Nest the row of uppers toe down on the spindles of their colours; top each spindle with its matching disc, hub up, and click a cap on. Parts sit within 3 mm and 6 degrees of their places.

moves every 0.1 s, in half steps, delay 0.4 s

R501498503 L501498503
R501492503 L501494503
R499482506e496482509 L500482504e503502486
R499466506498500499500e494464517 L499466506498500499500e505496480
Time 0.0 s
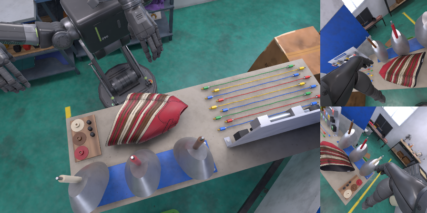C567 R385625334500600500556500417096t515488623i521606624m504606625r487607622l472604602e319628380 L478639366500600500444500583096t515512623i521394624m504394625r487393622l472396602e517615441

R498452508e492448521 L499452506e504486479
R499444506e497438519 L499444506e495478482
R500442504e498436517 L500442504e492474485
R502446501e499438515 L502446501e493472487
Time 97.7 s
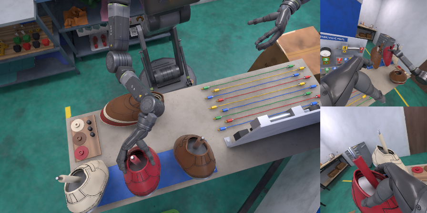C567 R471683269521545413403496475089t519492623i522594625m505597626r488608621l472597606e446683382 L588654392416553492494507600096t516512623i521398625m503394626r487393622l473398604e639644497

Rt500496497i500506495m500505496r500506495l500505497
Rr500499501
R496496516510498503500t500501500r500497503l499504497
R495496542528496507500m500499500r500496503l499503497e481498502
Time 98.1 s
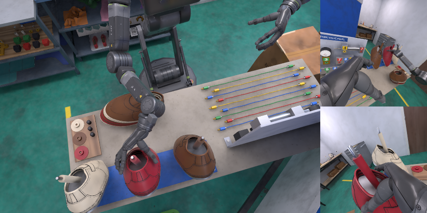C567 R472683269521545413403497475096t515477618i521612621m504617620r487628607l473608600e447683382 L588654392416553492494507600096t516512623i521398625m503394626r487393622l473398604e640644497

R494500575546488512500i500501500r500496503e465500507
R498504604561474512500r500495504e452502512
R499512623566456511500r500495504e440506517
R502514626563442504500r500495504l500500501e430508523
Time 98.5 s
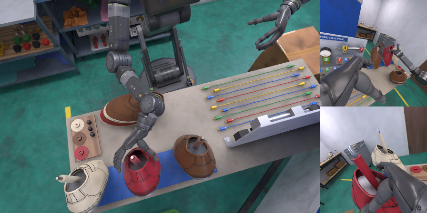C567 R471683272521552417404497474096t515477617i521615618m504617619r488626609l472612596e445683382 L588654392416553492494507600096t516512623i521398625m503394626r487393622l473398604e640644497

R504520627551430501500r500496503e422510535
R506522628538420499500r500497502e413514548
R508526627524416501500e410514560
R511528626511414505500r500499501
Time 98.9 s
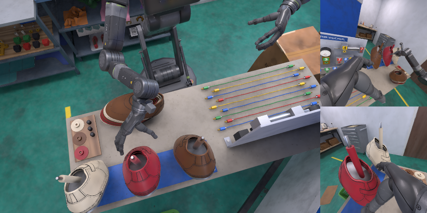C567 R472686295533581451413506451096t515477617i521616618m504617619r488620613l472614595e434684385 L588654392416553492494507600096t516512623i521398625m503394626r487393622l473398604e639644497

R515528628496414507500l500501499
R517530627486414511500
R517528614480426513500
R515524595478440513500
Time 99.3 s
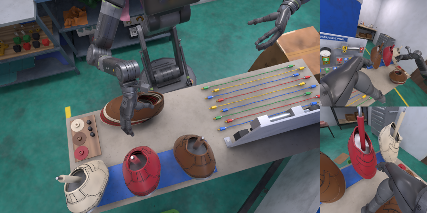C567 R475691321548587490451517415096t515478617i521616618m504616619r488618615l472613596e417687397 L588653392416553492495507600096t516512623i521398625m503394626r487393622l473398604e639644497

R512516566482458509500
R506508532
hold
hold
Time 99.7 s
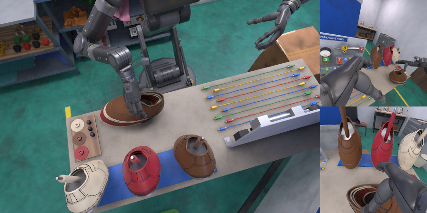C567 R478697344541591502497503400096t515478617i521616618m504616619r488617616l472614595e402686412 L588653393416553492494507600096t516512623i521398625m503394626r487393622l473398604e639644497

hold
hold
hold
hold
